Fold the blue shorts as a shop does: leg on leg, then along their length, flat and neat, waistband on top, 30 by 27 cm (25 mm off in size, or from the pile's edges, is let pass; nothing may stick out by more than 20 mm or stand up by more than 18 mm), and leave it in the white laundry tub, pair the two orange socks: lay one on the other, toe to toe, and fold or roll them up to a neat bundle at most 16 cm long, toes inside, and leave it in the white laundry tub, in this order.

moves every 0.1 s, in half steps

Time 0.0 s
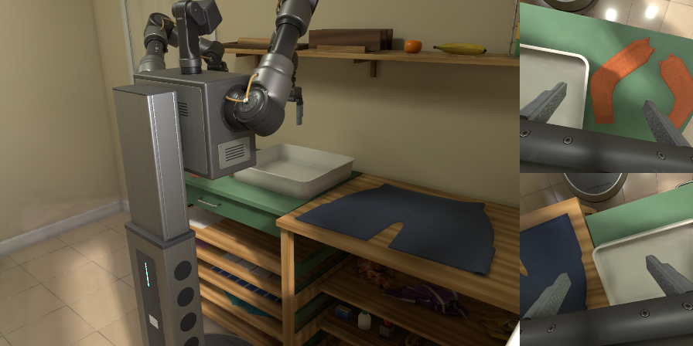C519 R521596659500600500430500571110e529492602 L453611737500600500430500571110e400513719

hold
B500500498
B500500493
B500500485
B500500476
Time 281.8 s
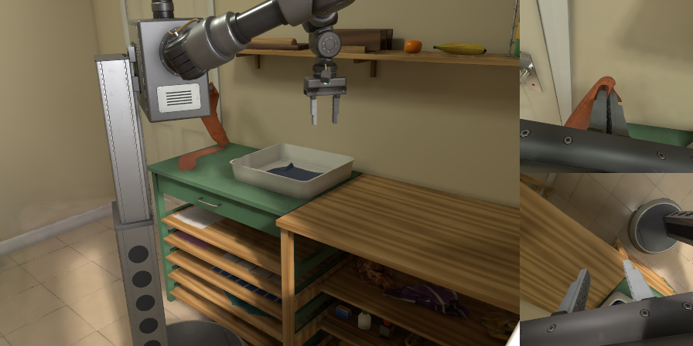C519 R542576568500600500401500488048e535488510 L434592849566538565570501429003e374567743

L499474532503500495500
L499480532
L499488532504498498500
L501494532
L500498531501500498500
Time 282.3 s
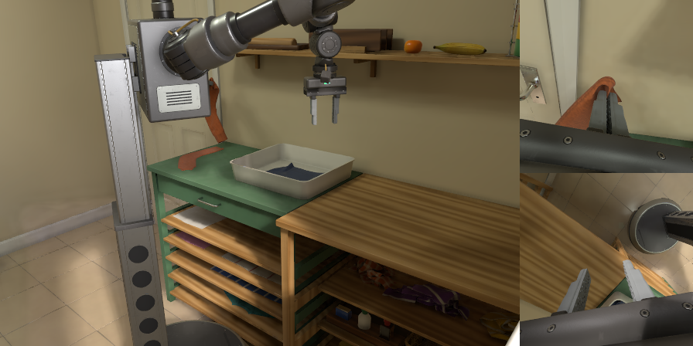C519 R542576568500600500401500488048e535488510 L434587858567534566571500429003e379560749

L499502528501500498500
L499502525
L499504521501500498500
L498502518
L498502511
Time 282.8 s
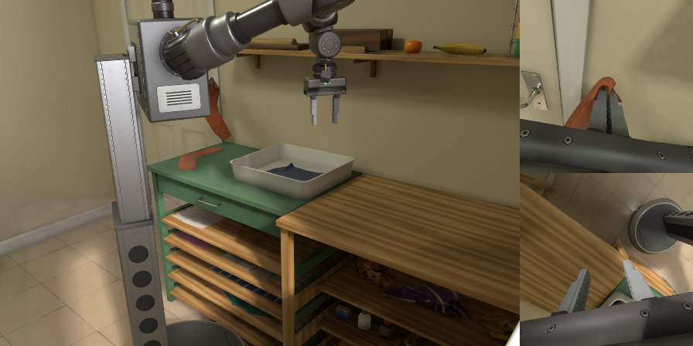C519 R542576568500600500401500488048e535488510 L434588863567533566570500429003e387552755

L497500505
hold
hold
hold
hold
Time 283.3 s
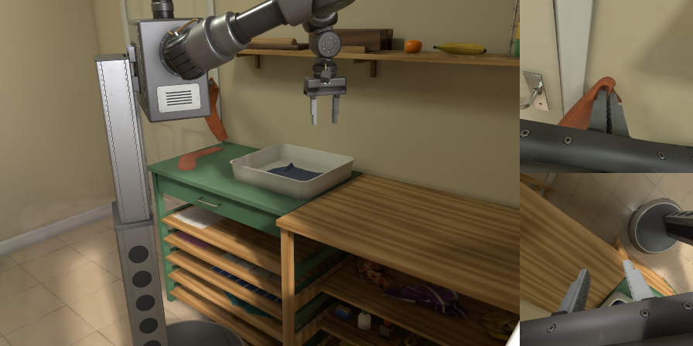C519 R542576568500600500401500488048e535488510 L433588864567533566570500429003e388551756

hold
hold
hold
hold
hold
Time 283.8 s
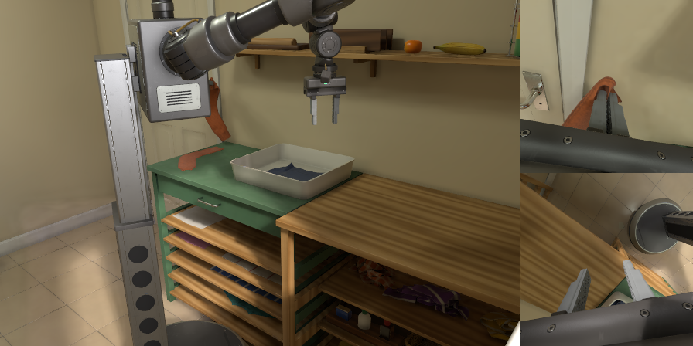C519 R542576568500600500401500488048e535488510 L433588864567533566570500429003e388551756

hold
hold
hold
hold
hold
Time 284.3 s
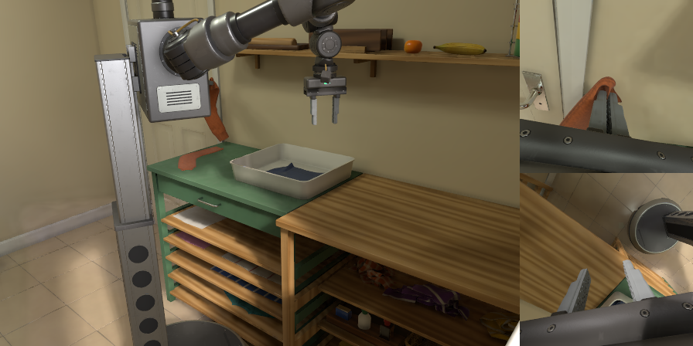C519 R542576568500600500401500488048e535488510 L433588864567533566570500429003e388551756

hold
hold
hold
hold
hold
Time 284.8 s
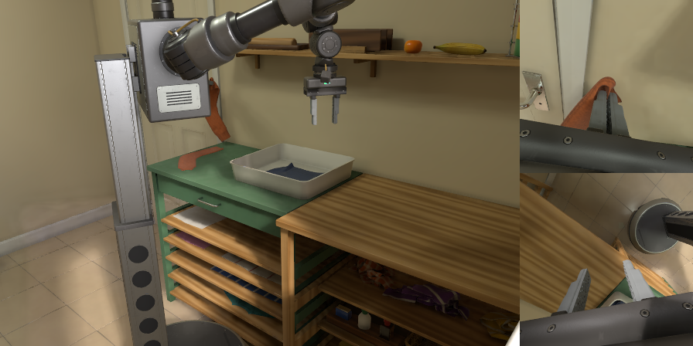C519 R542576568500600500401500488048e535488510 L433588864567533566570500429003e388551756

hold
hold
hold
hold
hold
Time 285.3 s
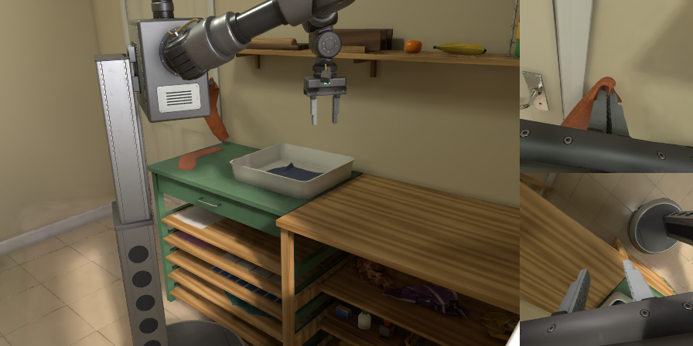C519 R542576568500600500401500488048e535488510 L433588864567533566570500429003e388551756

hold
hold
hold
hold
hold
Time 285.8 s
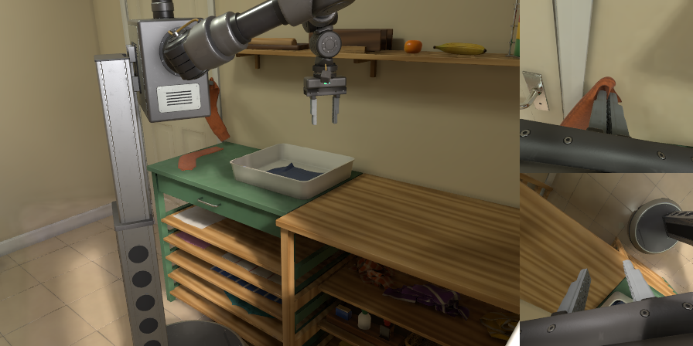C519 R542576568500600500401500488048e535488510 L433588864567533566570500429003e388551756

hold
hold
hold
hold
hold
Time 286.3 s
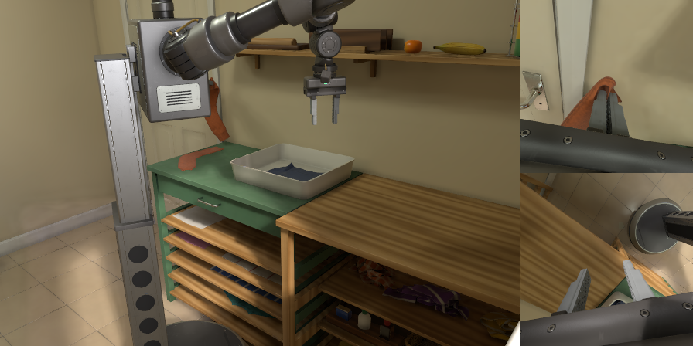C519 R542576568500600500401500488048e535488510 L433588864567533566570500429003e388551756

hold
hold
L500508500
L502516501
L502520501
L500520500
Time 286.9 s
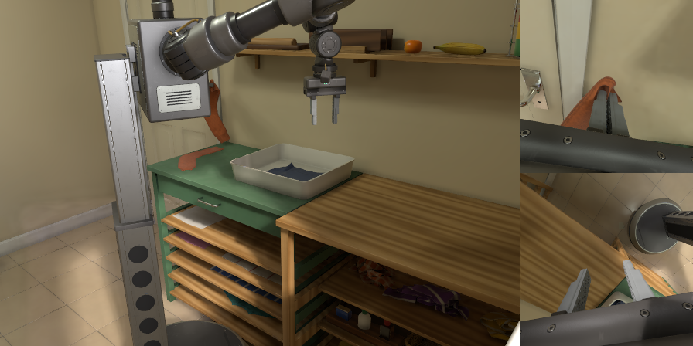C519 R542576568500600500401500488048e535488510 L434591864567533566570500429003e390551756

L499518494
L495516485499500502500
L492514476
L489508472499500502500
L487508471499500502500
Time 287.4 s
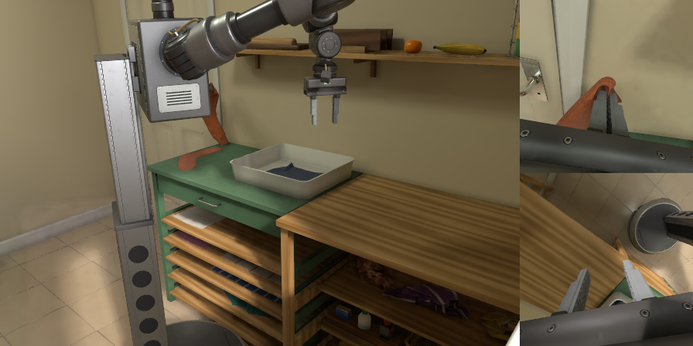C519 R542576568500600500401500488048e535488510 L432594861567534566570500429003e385557752

L489506472498502503500
L490508470
L490506470498500503500
L490508470
L491506473497498501500
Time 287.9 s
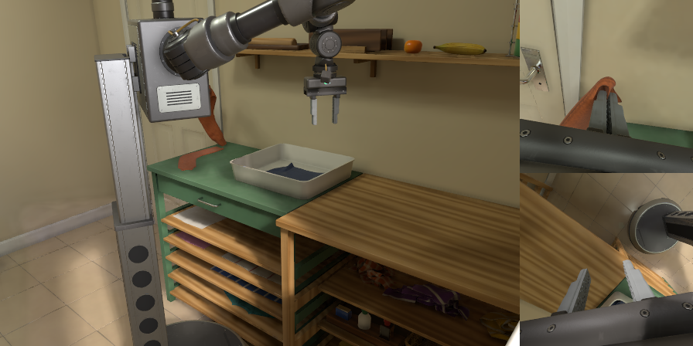C519 R542576568500600500401500488048e535488510 L429596853566537565570501429003e376564746

L491510473496498500500
L493510474496498500500
L494510475497498501500
L493510477497496501500
L492510479497496501500
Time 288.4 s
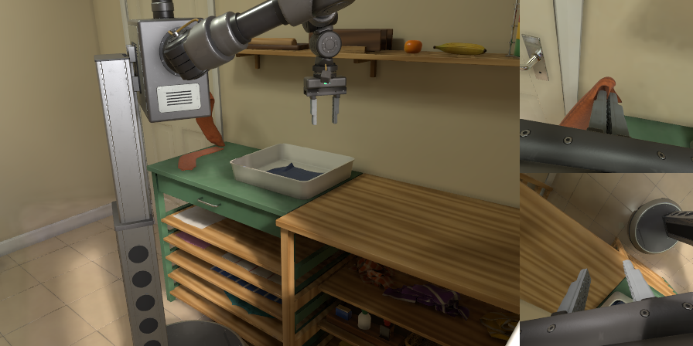C519 R542576568500600500401500488048e535488510 L428598847564539566572499430003e371569740

L492510479496496500500
L494508482
L496508483497498501500
L496506491
hold
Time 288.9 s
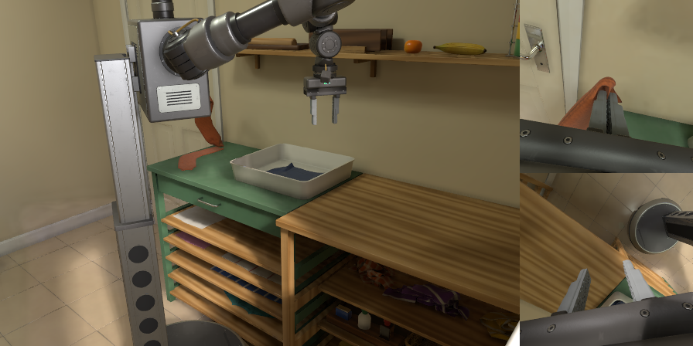C519 R542576568500600500401500488048e535488510 L426601843563541566574497432003e368572737

L500500500
hold
hold
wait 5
L497502493497496498500
L496506488494492494500
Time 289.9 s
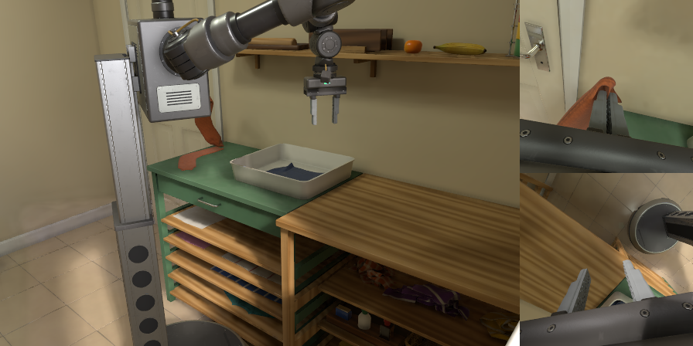C519 R542576568500600500401500488048e535488510 L426601843562541567575495434003e368572736

L494510482491488492500
L494510480487486490500
L493512477485486490500
L493512477485484490500
L493514474484484488500
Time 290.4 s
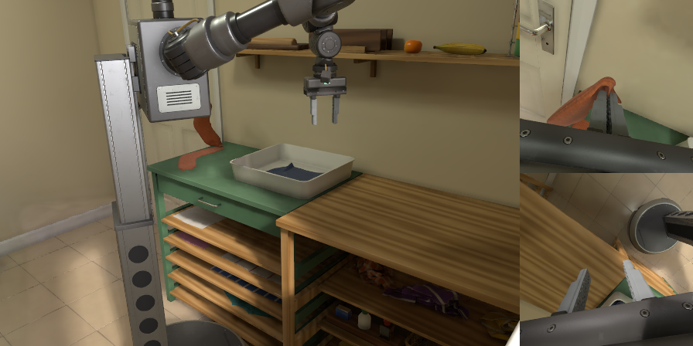C519 R542576568500600500401500488048e535488510 L424604838558544569580484443003e367578731

L491514473484482488500
L491514473484482488500
L491514473484482488500e505528473
L491514473482482487500e507528474
L491514473481482488500
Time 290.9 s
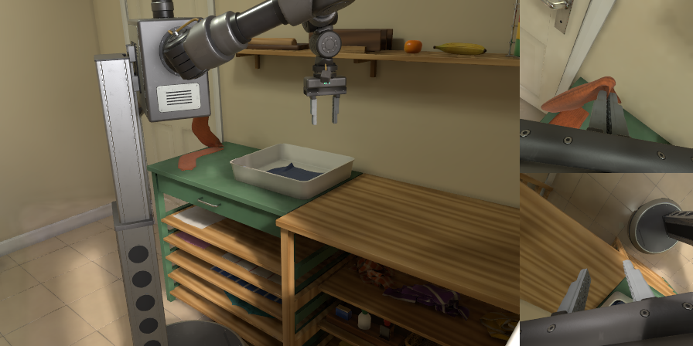C519 R542576568500600500401500488048e535488510 L422607831551548571586466461003e367585724

L491516473483482489500
L492514476486484489500
L493514477486484489500
L494510480486486492500
L494510482488488493500
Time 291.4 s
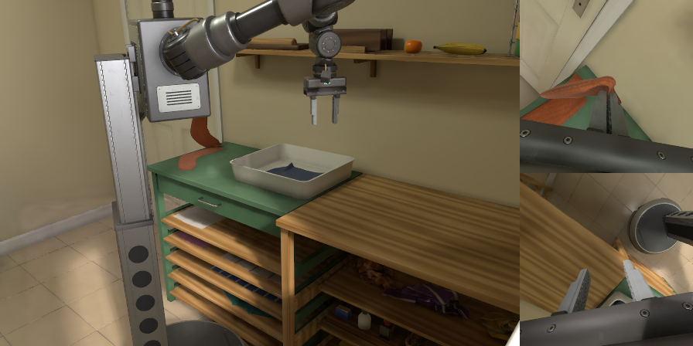C519 R542576568500600500401500488048e535488510 L420611825546553571587455478003e367590719

L495508485490490494500
L496506491
hold
L498500499
hold
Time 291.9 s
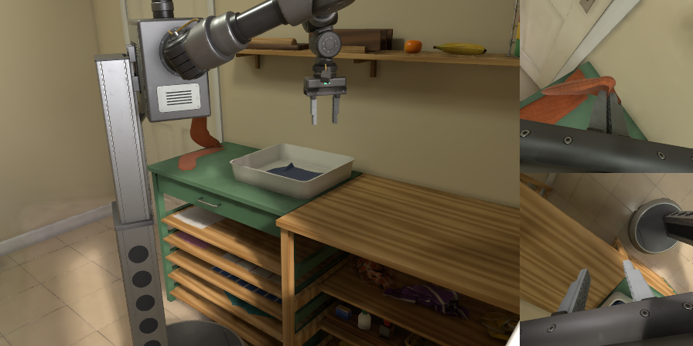C519 R542576568500600500401500488048e535488510 L419612824545555571586452482003e368591717

hold
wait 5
L501500494498494496500
L505502489495490492500
L506502483492486490500
L508502479490484489500
